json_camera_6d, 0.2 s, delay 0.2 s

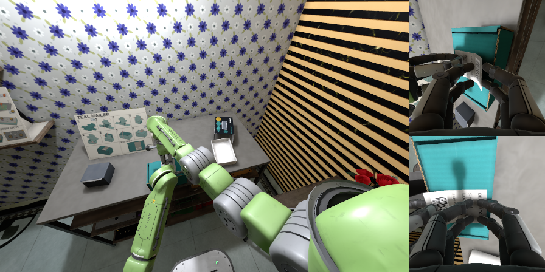R -209 146 784, 3 80 61, -28 -57 77, 6, tips 18 -14 146, 18 8 144, -18 8 144, -18 -14 147. L -183 191 715, -18 14 97, 22 97 -10, 13, tips 18 17 146, 18 -12 146, -18 -12 145, -18 16 147. Base. Camera 1565, 0 -71 -70
{"right": {"position": [-0.209, 0.146, 0.784], "rotation": [-0.959, 0.196, -0.205, -0.282, -0.574, 0.769], "gripper": 0.006, "thumb": [0.018, -0.014, 0.146], "index": [0.018, 0.008, 0.144], "middle": [-0.018, 0.008, 0.144], "ring": [-0.018, -0.014, 0.147]}, "left": {"position": [-0.183, 0.191, 0.715], "rotation": [0.960, -0.197, 0.201, 0.220, 0.970, -0.100], "gripper": 0.013, "thumb": [0.018, 0.017, 0.146], "index": [0.018, -0.012, 0.146], "middle": [-0.018, -0.012, 0.145], "ring": [-0.018, 0.016, 0.147]}, "base": [0.000, 0.000, 0.000]}

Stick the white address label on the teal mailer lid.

{"right": {"position": [-0.207, 0.155, 0.789], "rotation": [-0.959, 0.197, -0.202, -0.280, -0.566, 0.775], "gripper": 0.029, "thumb": [0.018, -0.014, 0.146], "index": [0.018, 0.031, 0.152], "middle": [-0.018, 0.032, 0.152], "ring": [-0.018, -0.014, 0.147]}, "left": {"position": [-0.180, 0.198, 0.701], "rotation": [0.960, -0.195, 0.201, 0.220, 0.969, -0.109], "gripper": 0.016, "thumb": [0.018, 0.016, 0.146], "index": [0.018, -0.016, 0.147], "middle": [-0.018, -0.016, 0.147], "ring": [-0.018, 0.017, 0.147]}, "base": [0.000, 0.000, 0.000]}
